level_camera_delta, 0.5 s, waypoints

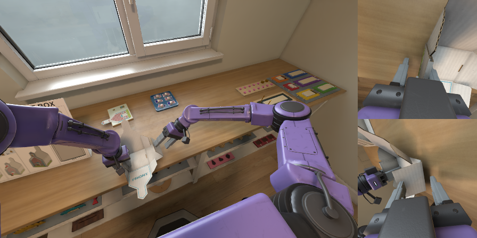R -83 565 331, -66 68 -31, 63 73 28, 61. L -260 610 245, -1 100 0, 92 1 40, 41. Base. Head -19 49. Camera 624, 0 75 66, 100 0 0

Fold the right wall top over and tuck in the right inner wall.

R481514495484501537506 L499507500499500501501 B500500500
